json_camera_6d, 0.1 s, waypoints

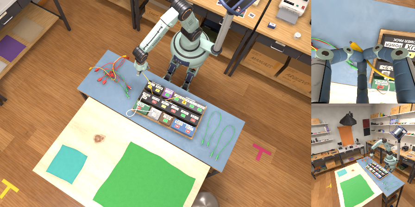R -103 -232 1692, -4 28 96, 63 75 -19, 1, tips 0 -8 130, 9 2 134, -8 2 133. Base. Camera 1626, 2 -38 -92
{"arm": {"position": [-0.103, -0.232, 1.692], "rotation": [0.777, -0.594, 0.210, 0.628, 0.753, -0.194], "gripper": 0.001, "thumb": [0.000, -0.008, 0.130], "index": [0.009, 0.002, 0.134], "middle": [-0.008, 0.002, 0.133]}, "base": [0.000, 0.000, 0.000]}

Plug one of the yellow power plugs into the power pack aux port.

{"arm": {"position": [-0.070, -0.207, 1.673], "rotation": [0.728, -0.647, 0.225, 0.676, 0.626, -0.388], "gripper": 0.006, "thumb": [0.000, 0.004, 0.122], "index": [-0.013, -0.008, 0.114], "middle": [0.014, -0.008, 0.113]}, "base": [0.000, 0.000, 0.000]}
